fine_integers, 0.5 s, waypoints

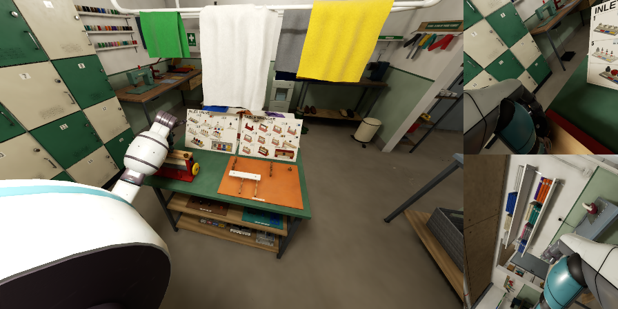R 397 -562 411, 91 39 15, 39 -92 3, 119, tips 21 -14 152, 30 130 154, 6 130 155. L 495 807 197, 1 0 -100, -5 -100 0, 37, tips 21 -29 153, 30 -86 155, 6 -86 155. Base. Head 37 39. Camera 134 52 750, 62 47 -63, 61 -79 0
39727,-56209,41053,-18419,-4084,-21536,11900,2134,-1356,15192,2994,12956,15361,577,13025,15452,49477,80722,19663,-31393,711,-130,3658,2089,-2901,15345,3014,-8641,15472,568,-8558,15471,0,0,0,6534,6788

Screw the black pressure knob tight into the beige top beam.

39636,-56186,41091,-18412,-4097,-21536,11900,2125,-1353,15192,2996,12954,15362,572,13023,15453,49400,80616,19646,-29457,10680,135,1844,2331,-5207,14778,2914,-7240,15072,555,-7830,15260,-4,-5,-1,6512,6789
